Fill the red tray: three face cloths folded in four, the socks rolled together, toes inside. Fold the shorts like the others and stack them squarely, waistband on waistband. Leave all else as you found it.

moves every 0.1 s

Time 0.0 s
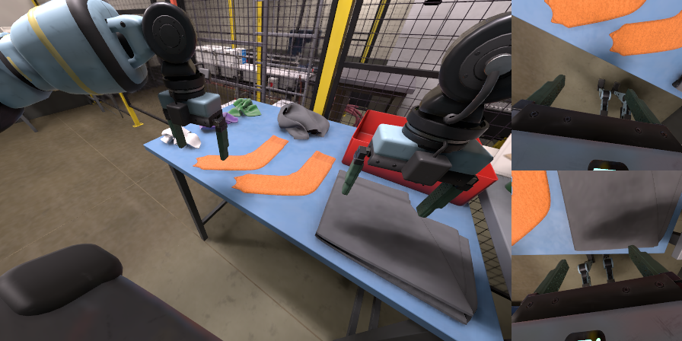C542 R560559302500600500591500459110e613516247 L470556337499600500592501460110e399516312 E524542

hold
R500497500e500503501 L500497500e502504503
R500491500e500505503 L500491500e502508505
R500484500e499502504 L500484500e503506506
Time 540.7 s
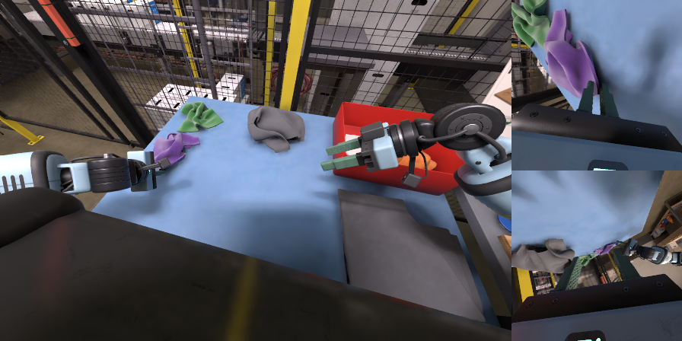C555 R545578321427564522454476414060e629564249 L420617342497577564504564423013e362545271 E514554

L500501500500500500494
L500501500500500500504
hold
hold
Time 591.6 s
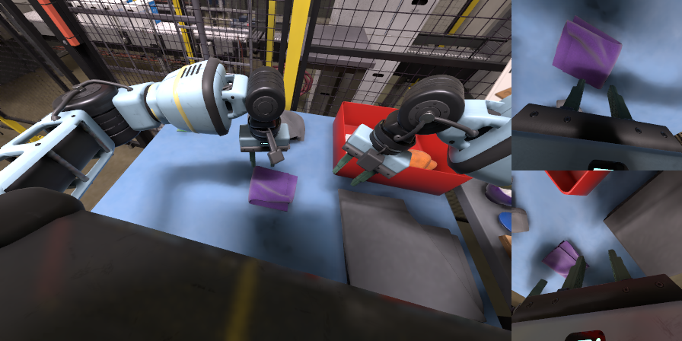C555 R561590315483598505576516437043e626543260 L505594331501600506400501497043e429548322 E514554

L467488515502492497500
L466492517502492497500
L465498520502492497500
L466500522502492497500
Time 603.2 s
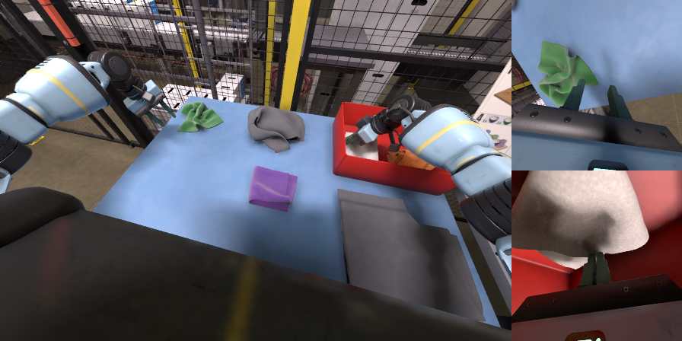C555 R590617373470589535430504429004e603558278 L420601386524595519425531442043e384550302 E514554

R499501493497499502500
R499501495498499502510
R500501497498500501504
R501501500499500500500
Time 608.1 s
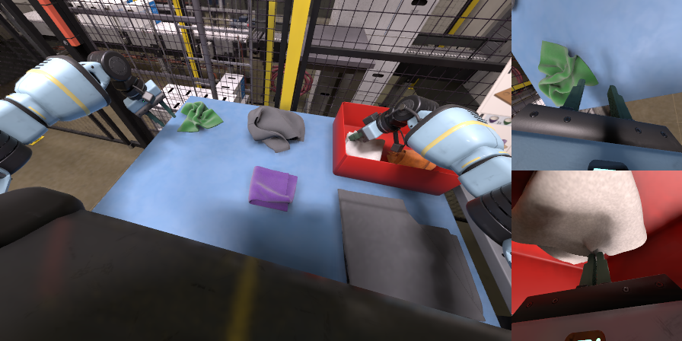C555 R597615377476587544418507443003e604557277 L420601386524595519425531442043e384550302 E514554

R494500496499495499500
R493500495499494499500
R492500496499494499500
R493501495498494499500
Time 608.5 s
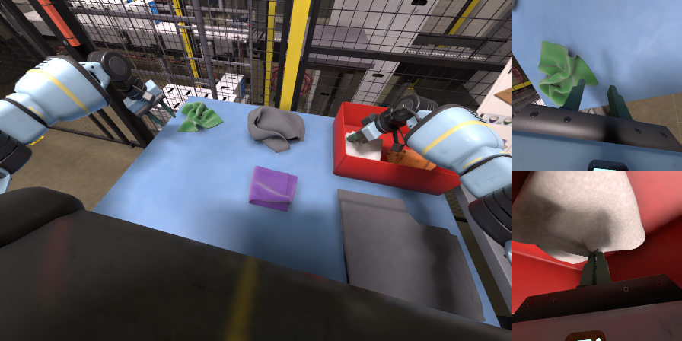C555 R594615375474588541423507436003e605557276 L420601386524595519425531442043e384550302 E514554

R492500495498494499500
R493500495499495500500
R495500495499495500500
R495500495499495501500
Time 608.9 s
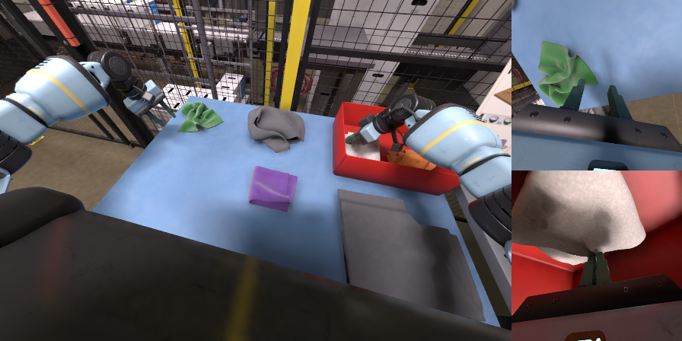C555 R591615373472589537429506430003e605557276 L420601386524595519425531442043e384550302 E514554

R495499495499496501500
R495500495498496500500
R496500495498496500500
R497500497
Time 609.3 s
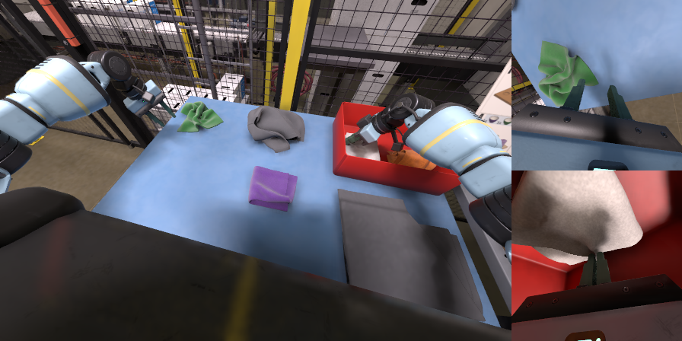C555 R589615371469589533433504426003e605557276 L420601386524595519425531442043e384550302 E514554

hold
hold
hold
R500500501500500500510
R501500502500499500514
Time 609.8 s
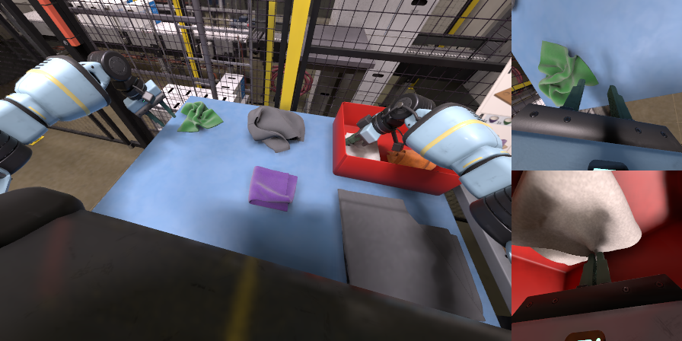C555 R589615371469589533433504426008e605557276 L420601386524595519425531442043e384550302 E514554

R501499502
R502499502500500500509
R502499502
R502498502
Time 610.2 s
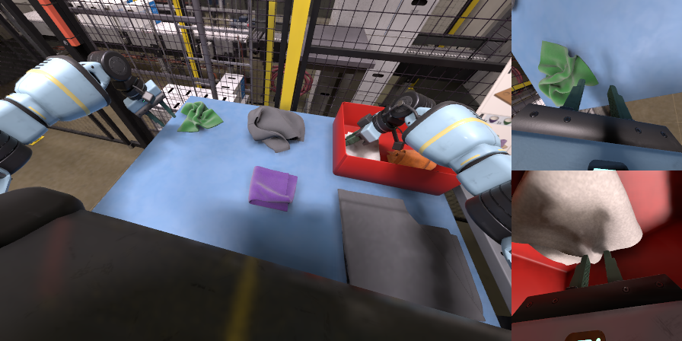C555 R590615372468589532434504425026e604557277 L420601386524595519425531442043e384550302 E514554

R501493500500502500500
R500488499500503500500
R501486498500503500500
R501487497500503501500
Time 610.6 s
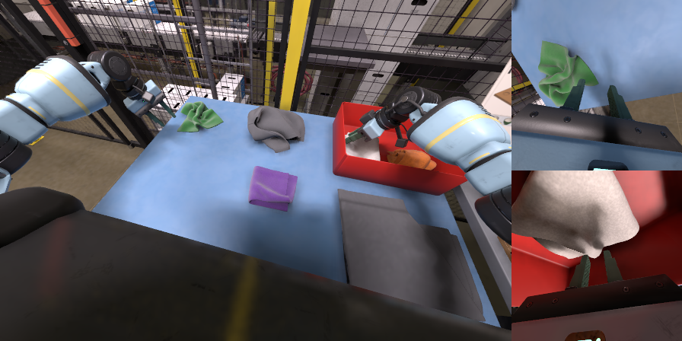C555 R590610371469589533431504428026e606555276 L420601386524595519425531442043e384550302 E514554

R501492498
hold
hold
hold
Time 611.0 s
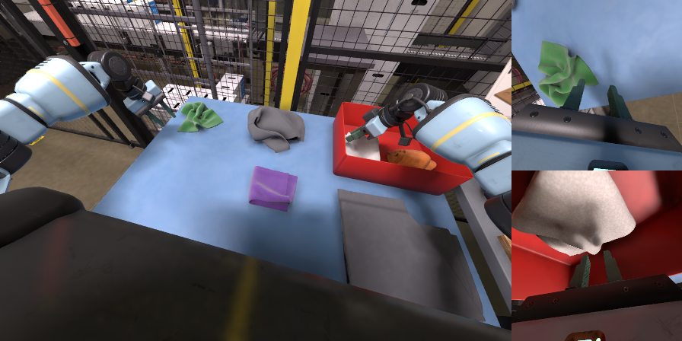C555 R591608371469589534430503429026e608554275 L420601386524595519425531442043e384550302 E514554

R499507501
R499513502499500500497
R498516502
R499514502499500501500
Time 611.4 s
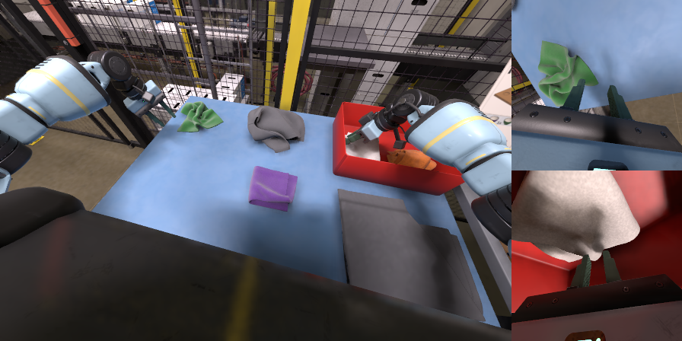C555 R590614372469589533430502428023e605556277 L420601386524595519425531442043e384550302 E514554

R499510501
R500506501
R500505500
R500505500
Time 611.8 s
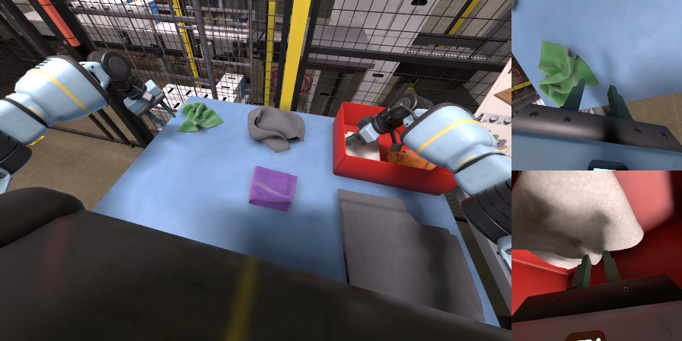C555 R590616372468589533430501428023e603557278 L420601386524595519425531442043e384550302 E514554

hold
hold
R500501500500500500494
hold
hold
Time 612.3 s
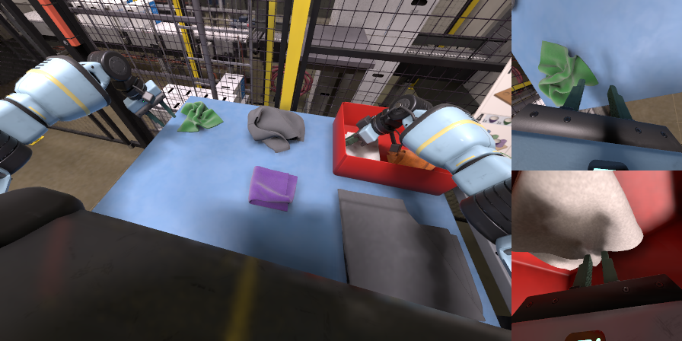C555 R590617372468589533430501428018e603558278 L420601386524595519425531442043e384550302 E514554

hold
R500501499500500500495
hold
R500501500
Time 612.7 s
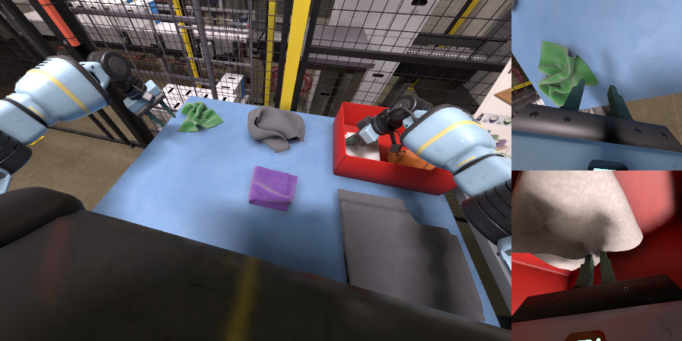C555 R590617372468589533430502428013e603558277 L420601386524595519425531442043e384550302 E514554

hold
R500500500500500500496
hold
hold
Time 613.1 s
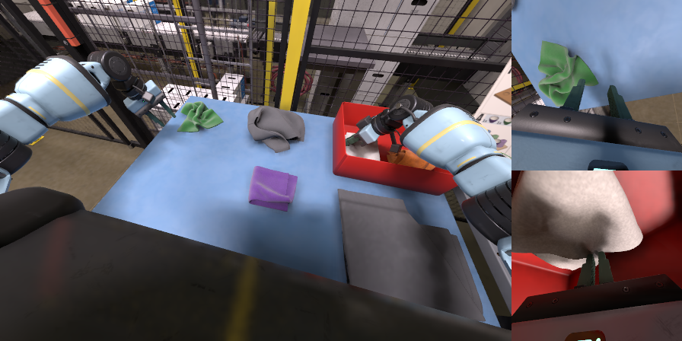C555 R590617372468589533430502428008e603558277 L420601386524595519425531442043e384550302 E514554

hold
R500501500500500500497
hold
R500501500500500500503
hold
R500500500499500500495
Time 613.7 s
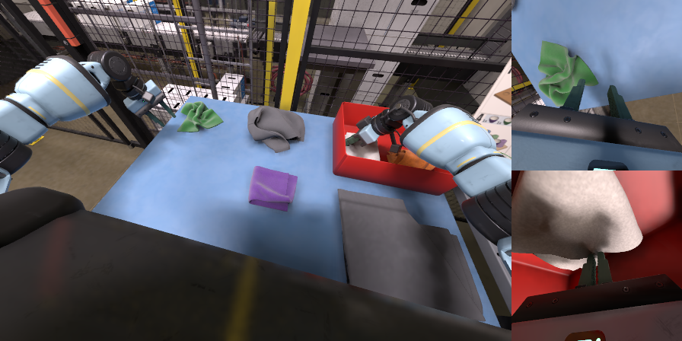C555 R590617372468589533430502429006e603558277 L420601386524595519425531442043e384550302 E514554

hold
R499501500500500500500
R500501500
hold
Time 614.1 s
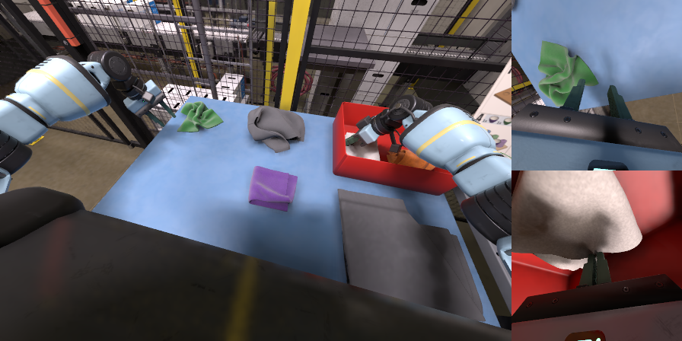C555 R590617372468589533430501429004e603558277 L420601386524595519425531442043e384550302 E514554

hold
R500496500
R501486498502499499500
R502479497503499498500
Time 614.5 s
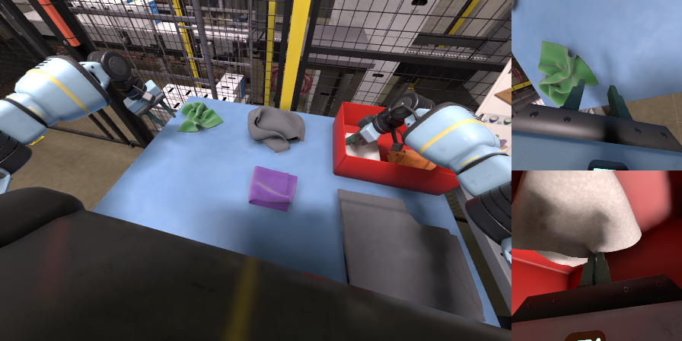C555 R590614371469589533430503428004e605557276 L420601386524595519425531442043e384550301 E514554

R503477497502499498500
R502478497502499498500
R501478498503499499500
R502483498502499499500
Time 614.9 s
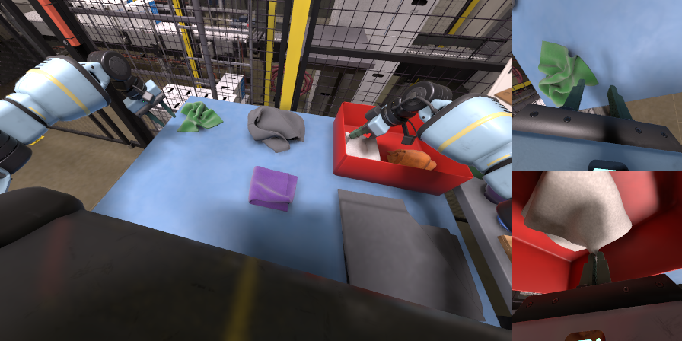C555 R591605370471588537431507428004e611553273 L420601386524595519425531442043e384550302 E514554

hold
R500499500
hold
hold
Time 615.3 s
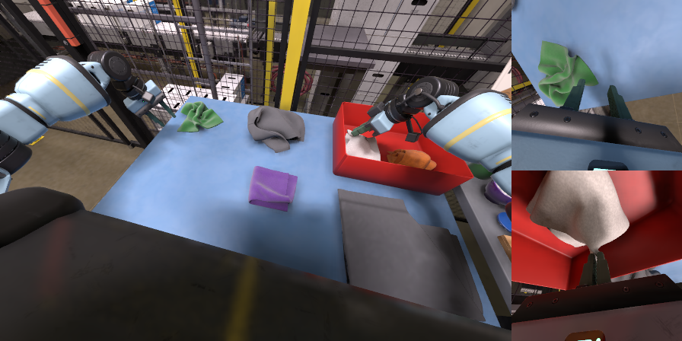C555 R591602370471588537432508427004e612552273 L420601386524595519425531442043e384550302 E514554

hold
R501482497504499498500e513489491
R503464494507498496500
R504457492508498495500
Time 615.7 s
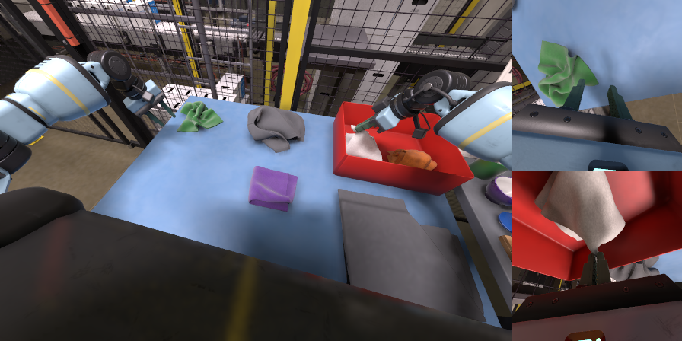C555 R592594369473587541433514427004e617548269 L420601385524595519425531442043e384550301 E514554

R503459493508498495500
R503459494508498495500
R502459494508498495500
R500461493508498496500
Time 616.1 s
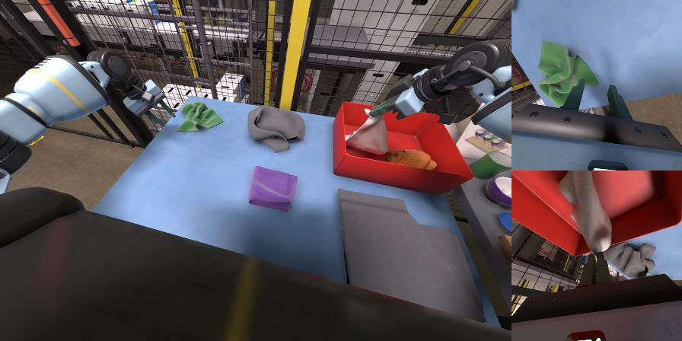C555 R593576366479583551437528428004e623541263 L420601386524595519425531442043e384550301 E514554

R498464493508498497500
R496465493508498498500
R496465493508498498500
R496465493508498498500
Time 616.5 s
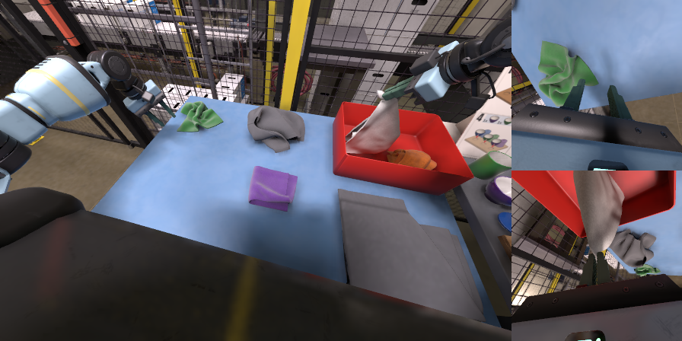C555 R592560363480577560440539430004e627536259 L420601386524595519425531442043e384550301 E514554

R496464493508498498500
R497465492507498498500
R496466492507498498500
R492466492508497501500
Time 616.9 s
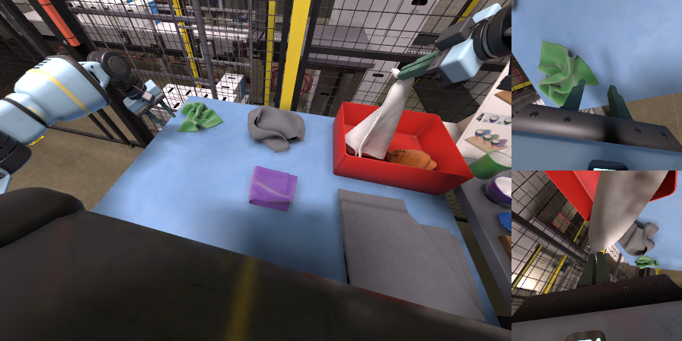C555 R590545359480570568444549433004e630532255 L420601386524595519425531442043e384550302 E514554

R489466492507496504500e504492493
R488468491507495504500e504492493 Le499496500
R488468491507495504500e503493494
R487468491507496505500
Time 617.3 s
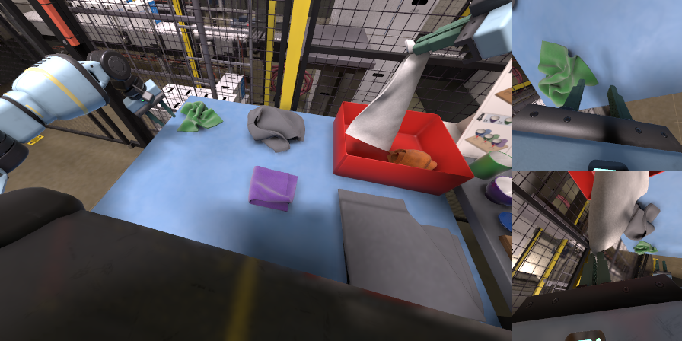C555 R585530355472561574445553435004e631529252 L420601386524595519425531442043e384549302 E514555

R488468491507496505500
R487468491507495505500
R485468491506495505500
R474478489500493506500
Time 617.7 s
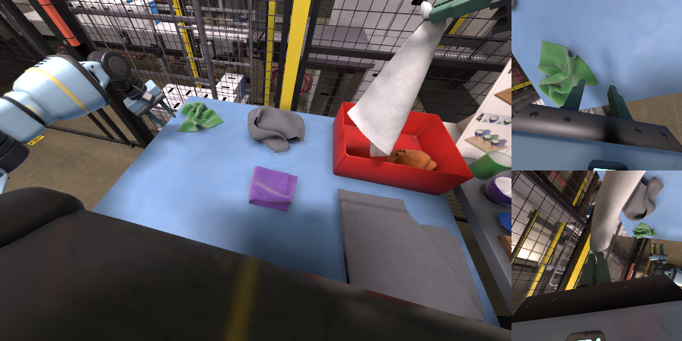C555 R579516351462551577445555437004e632527251 L420601386524595519425531442043e384549302 E514554

R462488487495490508500
R456492487493489509500
R456493487492489509500
R456492486492488508500e488494515
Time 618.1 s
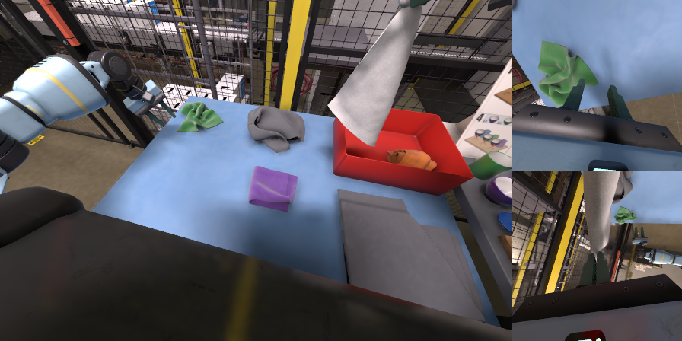C555 R561511346445552565449541424004e628525257 L420601386524595519425531442043e384549302 E514554

R456492486492488508500
R456492486492489509500
R457494487492489509500 L500500500500499499500
R461498492493492506500 L499496498497496495500
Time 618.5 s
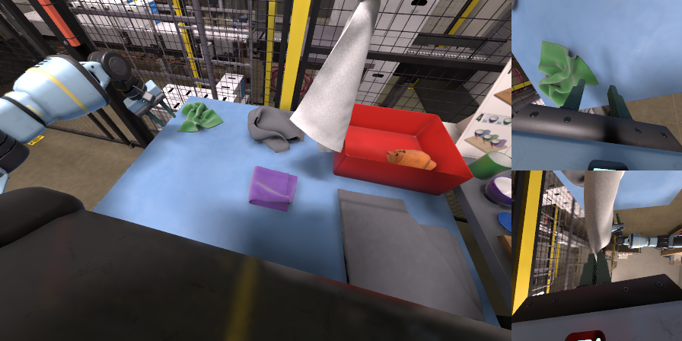C555 R541508340428550548459526412004e621524264 L420601386525595519425531441043e384549302 E514554

R465502498495495502500 L497492496493494491500
R467504500496496501500 L496490495491493489500
R467504501495497501500 L497490495491492488500
R468504501495497501500 L497491495491492488500
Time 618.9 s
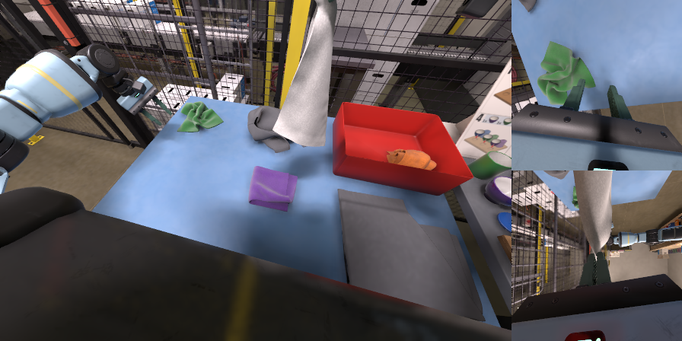C555 R526510339424552539464517408004e613523271 L418597384538592511438534430043e384549302 E514554

R467504500496497501500 L496491495491492489500
R468504500496497501500 L497491495491492489500
R468504500495497501500 L497491495491493489500
R468504501495497501500 L497491495491493489500
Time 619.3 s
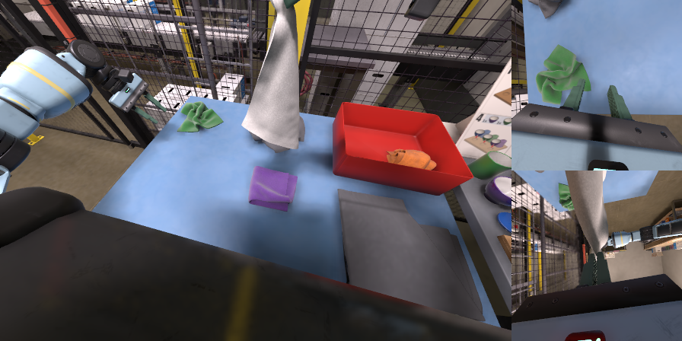C555 R512511339422553532469510406004e604522278 L417593381552585505453533418043e385549302 E514554

R467504501496496501500 L497491495492492488500
R467505500496496501500 L496491495492492488500
R468505500496497501500 L496491495491493489500
R470506503497498500500 L501493493489495490500
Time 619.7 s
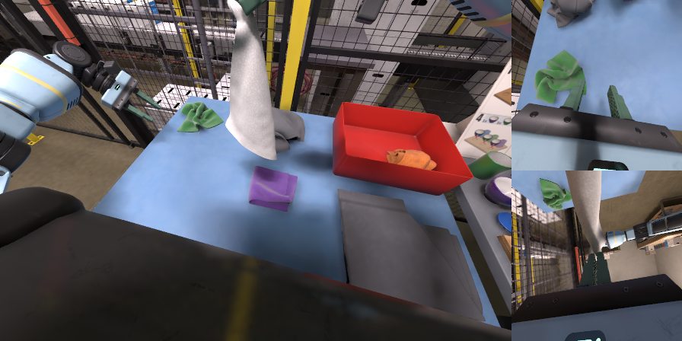C555 R497514340420554524474504404004e593521283 L415589379566575501469529410043e385550302 E514554

R473508505498499498500 L505495490488498490500
R474510505498500497500 L506496488488500490500
R474510505498500498500 L506496488488500490500
R474510505498500498500 L506496488487500490500
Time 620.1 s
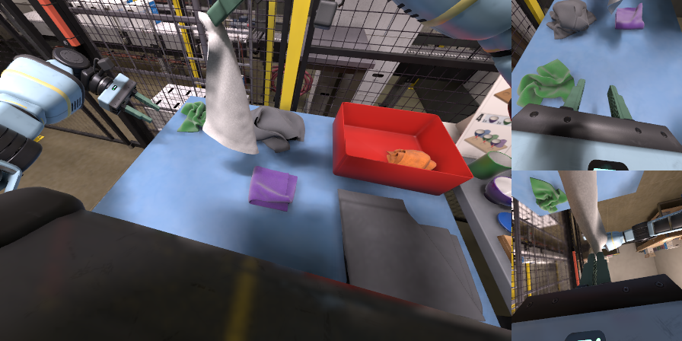C555 R485518342421558521475501403004e583520287 L418587374577563490474516405043e387552304 E514554

R474509505499500498500 L505496488487500490500
R474509505499500497500 L506496488488500491500
R475510505498499497500 L505496489489500491500
R482511503 L503498494493500494500
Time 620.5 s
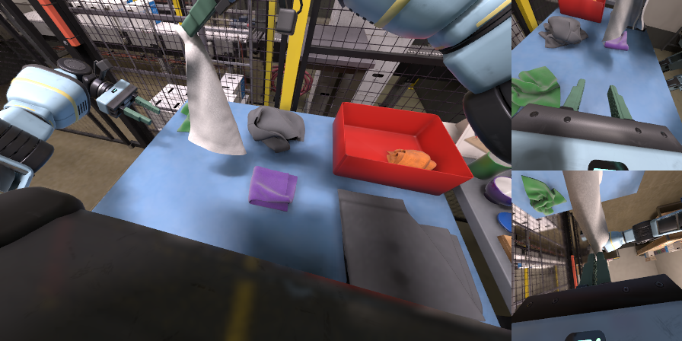C555 R474522344423561519476500403003e571519289 L420585369585549480476502403043e390554305 E514554

R490513502500500499500 L501499498
R495513502500501499500
R495513501499500498500
R494513501
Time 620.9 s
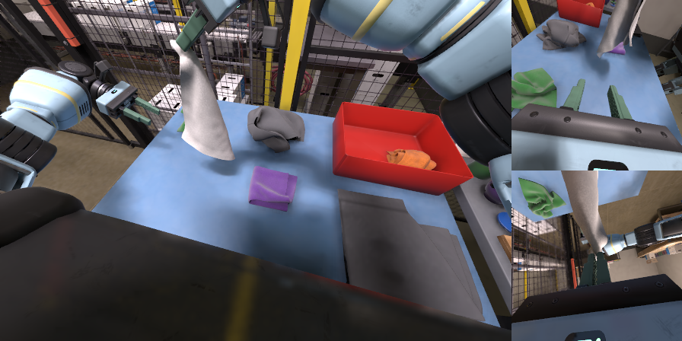C555 R470528345425563519476500403003e568521290 L420585369586547479476500403043e390554305 E514554

R494513501500500499500
R496513501500500499500e498501501
R499512500499500499500
R500511500499500499500
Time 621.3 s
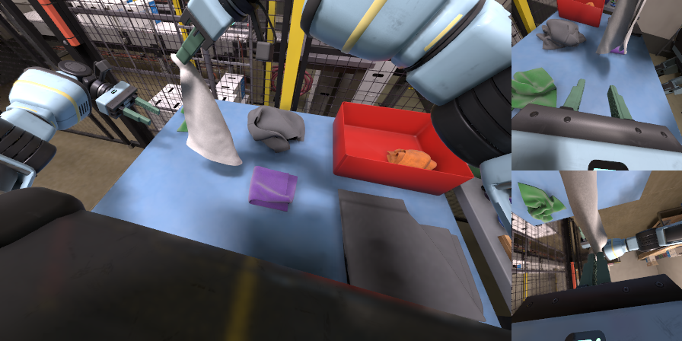C555 R468533345426565518476500403003e567522290 L420585369586547479476500403043e390554305 E514554

R500512500
R500512500500500499500
R501512500500500498500
R501512500
